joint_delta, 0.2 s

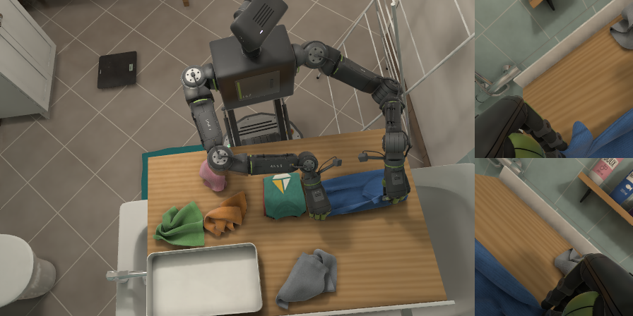R joints 83 -2 -92 78 32 -76 84, 575 127 896, 26 2 -97, 96 8 26, 0, tips 14 38 125, 21 51 126, 2 49 126, -13 46 122, -27 49 109. L joints 49 54 -30 97 52 -75 21, 575 350 940, 11 -1 -99, -99 6 -11, 0, tips 13 -39 125, 22 -51 126, 5 -51 125, -13 -47 121, -28 -49 109. Torso joints 358. Base. Camera 853 -96 2248, -39 -3 -92, 20 97 -11

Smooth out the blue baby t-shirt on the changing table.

R488502496522460483524500t507541477i498476488m503487492r500500500l500500500 L470524511539502498529501t507458477i496524488m500510495r500500500l500500500 B500500500
